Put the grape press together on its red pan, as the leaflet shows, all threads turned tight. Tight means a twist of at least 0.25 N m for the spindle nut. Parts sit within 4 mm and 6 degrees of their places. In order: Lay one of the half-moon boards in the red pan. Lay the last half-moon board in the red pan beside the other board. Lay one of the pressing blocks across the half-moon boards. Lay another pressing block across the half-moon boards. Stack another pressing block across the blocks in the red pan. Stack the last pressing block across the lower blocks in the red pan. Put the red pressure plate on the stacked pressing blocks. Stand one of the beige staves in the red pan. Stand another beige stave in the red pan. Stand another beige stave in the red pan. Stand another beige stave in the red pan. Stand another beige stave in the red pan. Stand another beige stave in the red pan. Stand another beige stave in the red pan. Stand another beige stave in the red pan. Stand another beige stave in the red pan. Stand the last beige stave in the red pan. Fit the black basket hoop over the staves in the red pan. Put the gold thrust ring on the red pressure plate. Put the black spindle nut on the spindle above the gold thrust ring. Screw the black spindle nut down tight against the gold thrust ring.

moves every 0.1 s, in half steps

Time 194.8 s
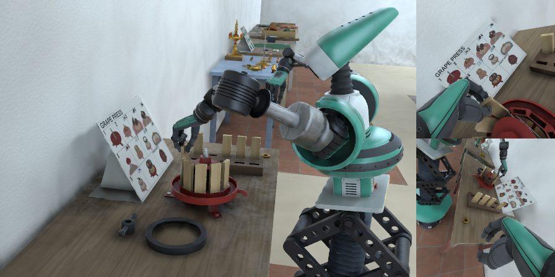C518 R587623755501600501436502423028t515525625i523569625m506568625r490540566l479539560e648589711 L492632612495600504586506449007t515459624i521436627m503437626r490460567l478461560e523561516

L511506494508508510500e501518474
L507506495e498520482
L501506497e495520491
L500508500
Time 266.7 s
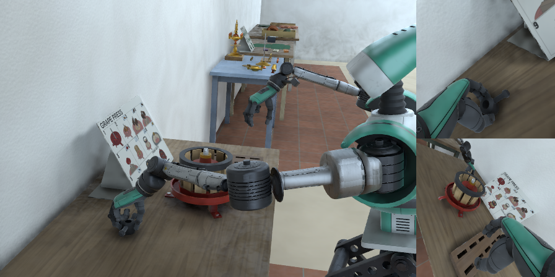C518 R558623669501600500407501464054t515512625i523581626m507582626r490540566l479539559e658592659 L454669547500600499598500482031t515477624i525430625m506432625r490460559l479460554e531603478

Lr500499497l500499498
hold
hold
Lr499499499l500499498
L502496499
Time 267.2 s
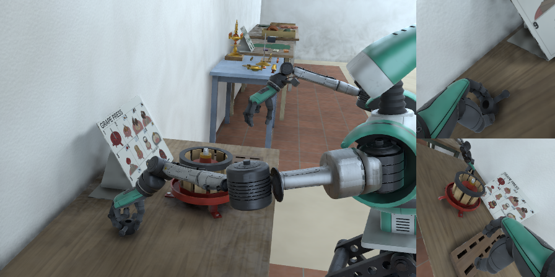C518 R558623669501600500407501464054t515512625i523581626m507582626r490540566l479539559e658592659 L454669547500600499598500482031t515477624i525430625m506432625r490458557l478459551e531603478

hold
Lr500499499
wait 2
L503464501
L505426507
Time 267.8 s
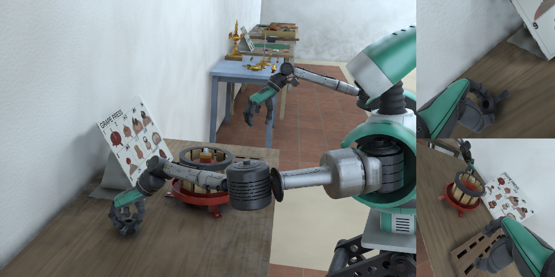C518 R558623669501600500407501464054t515512625i523581626m507582626r490540566l479539559e658593659 L454669547501600499598499482031t515477624i525430625m506432625r490457556l478459551e531602478

L514394514501498502500e497454491
L526380525500496500500e497448497
Re502494499 L540380541500494500500e497450510
L553390558499494498500e498456524
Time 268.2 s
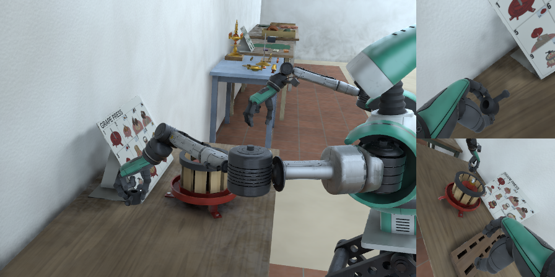C518 R558623669501600500407501464054t515512625i523581626m507582626r490540566l479539559e658592659 L457647551500600500599500484031t515477624i525430625m506432625r490457556l478459551e530593477

L566406572499492498500e498456541
L575422579499490498500
L582436585500488500500
L586446590500488500500i496520494m500515494
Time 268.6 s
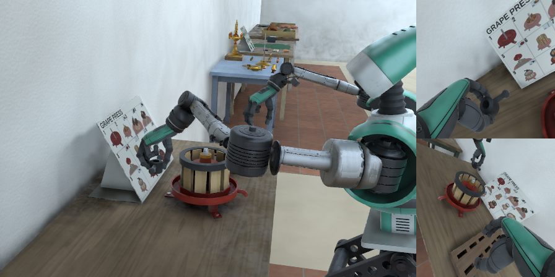C518 R558623669501600500407501464054t515512625i523581626m507582626r490540566l479539559e658592659 L474628569500600500600500492031t515477624i525430625m506432625r490457556l478459551e530585487

L589456593499488498500e510474579
L589462593499488498500e516472586
L588468591500488500500e522476590
R502498499 L588472590500488500500e529482592
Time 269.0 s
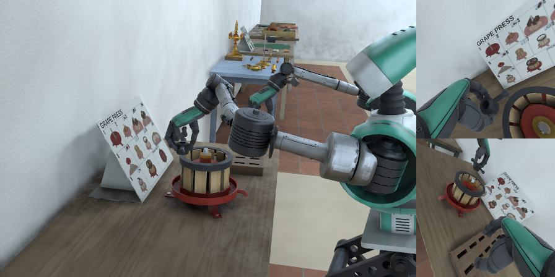C518 R558623669501600500407501464054t515512625i523581626m507582626r490540566l479539559e658592659 L492620588500600499600500501031t515477624i524429625m506432625r490457556l478459551e533580504

L580480581500488500500e533486586
L568490569500490500500
L547506549500494500500
L531518532
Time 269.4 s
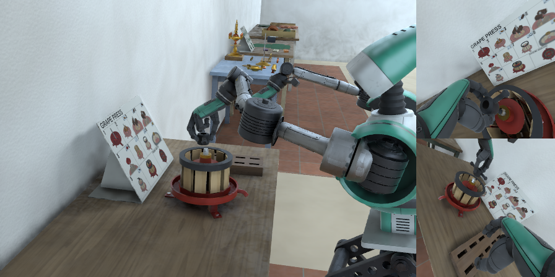C518 R558624669501600500407501464054t515512625i523581626m507582626r490540566l479539559e658592659 L506618603500600499600500508031t515477624i524429625m506432625r490457556l478459551e540578520

L514514514500498500500
hold
hold
L501496497502500499500
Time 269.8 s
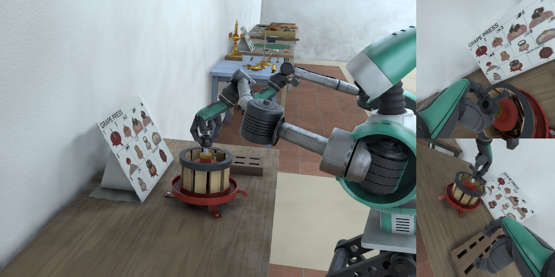C518 R558623669501600500407501464054t515512625i523581626m507582626r490540566l479539559e658592659 L508620605500600499600500509031t515477624i524429625m506432625r490457556l478459551e541579522

hold
hold
L500498500
hold
L501500497
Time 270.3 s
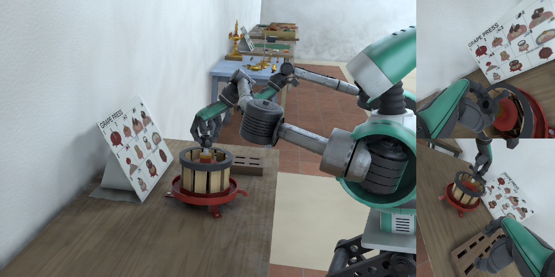C518 R558623669501600500407501464054t515512625i523581626m507582626r490540566l479539559e658592659 L508620605501600500600500509031t515477624i524429625m506432625r490457556l478459551e540580522

L501502496497500499500
L500506494497500497500
L499508496497500497500
L499508498
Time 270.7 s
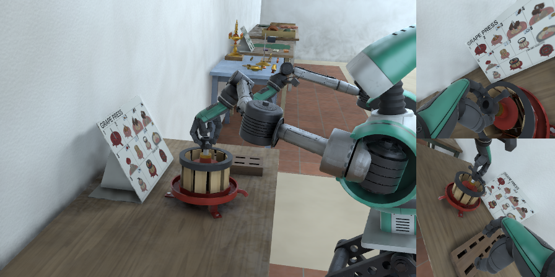C518 R558623669501600500407501464054t515512625i523581626m507582626r490540566l479539559e658592659 L508622604502600498600498509031t515477624i524429625m506432625r490457556l478459551e540580522

L502506499
L502506499
L502504499
hold
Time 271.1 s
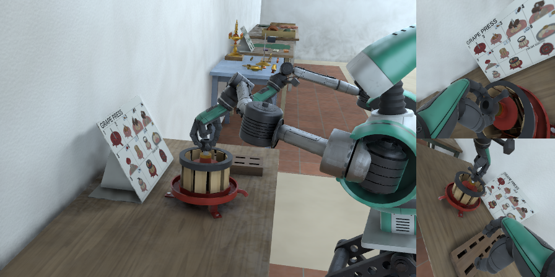C518 R558623669501600500407501464054t515512625i523581626m507582626r490540566l479539559e658592659 L508623604502600498600498509031t515477624i524430625m506432625r490457556l478459551e540581522

L500504500
hold
L500498500500500500500t502466487
hold
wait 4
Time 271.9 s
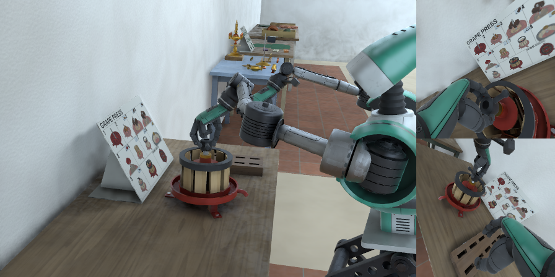C518 R558623669501600500407501464054t515512625i523581626m507582626r490540566l479539559e658592659 L508623604501600498600499509031t515477624i523430625m506432625r490457556l478459551e540581522

L501498497499502498500
L501500497499512498500
L500500500500526500500
L500500500502538499500
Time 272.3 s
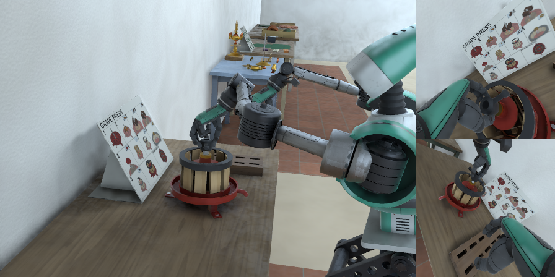C518 R558623669501600500407501464054t515512625i523581626m507582626r490540566l479539559e658592659 L508623604501600497600499496031t515477624i523430625m506432625r490457556l478459551e539581520

L500500500501548497500
L500500500499562498500
L500500500500576500500e476506440
L500502500500588500500
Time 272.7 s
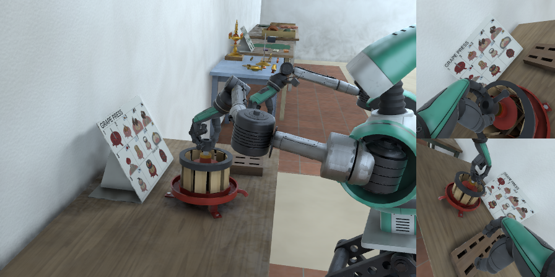C518 R558623669501600500407501464054t515512625i523581626m507582626r490540566l479539559e658592659 L508624604500600497587498450031t515477624i523430625m506432625r490457556l478459551e534583509

L500502500499596498500
L501502502499600498500
L501502502500598500500
L500502500502592499500
